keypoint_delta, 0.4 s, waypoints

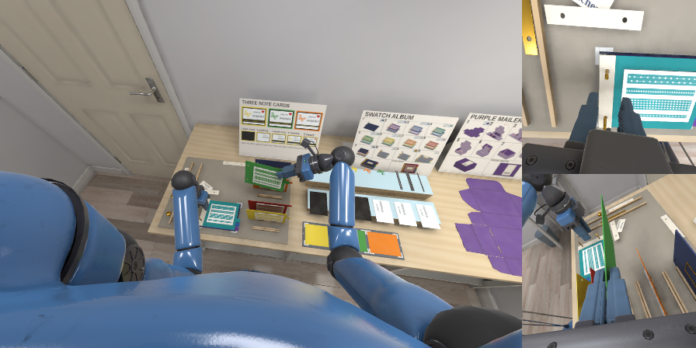R 74 617 399, -85 53 6, 22 24 95, 5. L -256 784 341, 2 100 4, 96 -1 -27, 28. Base. Head 11 57. Camera 860, 0 84 54, 100 0 0

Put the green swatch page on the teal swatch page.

R477528508486468490486481472 L506475507556502471472492589 B500500500 E500500
